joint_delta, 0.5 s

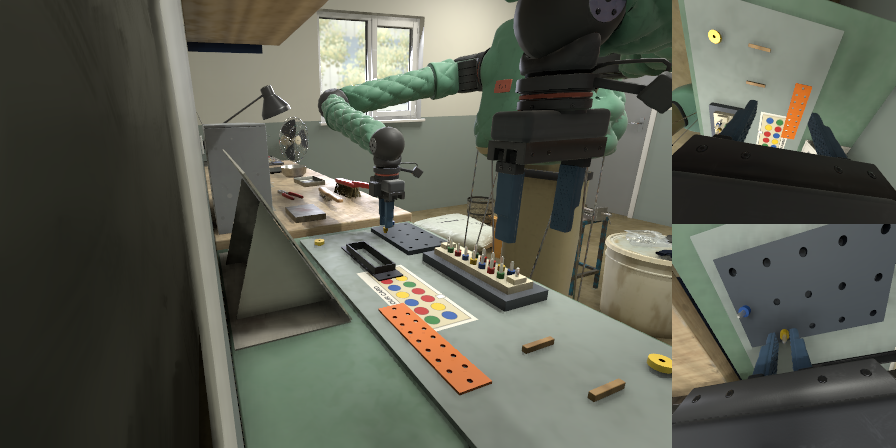R joints 80 28 -100 104 -103 78 -90, 704 9 912, 0 0 -100, 20 98 0, 18. L joints 89 53 -94 73 -89 85 99, 920 514 1071, 0 0 -100, 98 -20 0, 72. Torso joints 784. Base. Camera 1299 707 1193, -50 -81 -30, -84 54 -3

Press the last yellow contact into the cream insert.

R499500500498498499500500
